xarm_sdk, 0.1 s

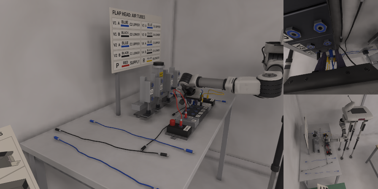R 624 169 917, 0 -69 -72, 100 1 -1, 28. Base. Camera 297 1303 1300, 50 -82 -28, -85 -52 1
arm.set_servo_cartesian([624.0, 169.2, 917.3, -179.0, 43.6, 91.2])
arm.set_gripper_position(213)
base.move(0.0, 0.0, 0.0)

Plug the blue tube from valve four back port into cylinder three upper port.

arm.set_servo_cartesian([623.9, 190.3, 939.3, -179.0, 43.7, 91.2])
